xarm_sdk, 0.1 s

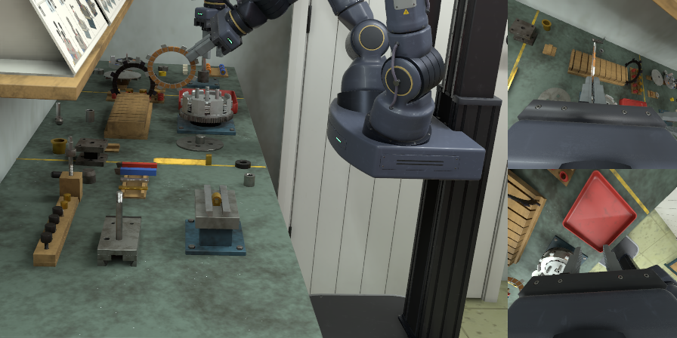R 487 -175 158, 0 0 -100, -73 -68 0, 40. L 552 87 200, 75 -22 -63, 0 -94 33, 2. Base. Camera 606 1759 507, -12 -94 -33, -99 11 7
right.set_servo_cartesian([486.9, -174.7, 157.6, -180.0, -0.1, -46.9])
right.set_gripper_position(310)
left.set_servo_cartesian([552.4, 87.5, 199.7, 152.0, -44.7, 20.8])
left.set_gripper_position(17)
base.move(0.0, 0.0, 0.0)

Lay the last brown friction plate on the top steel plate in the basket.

right.set_servo_cartesian([486.6, -174.7, 157.8, -179.9, -0.1, -46.9])
left.set_servo_cartesian([539.4, 76.7, 194.3, 140.5, -41.8, 30.2])
left.set_gripper_position(0)
base.move(0.0, 0.2, 0.0)
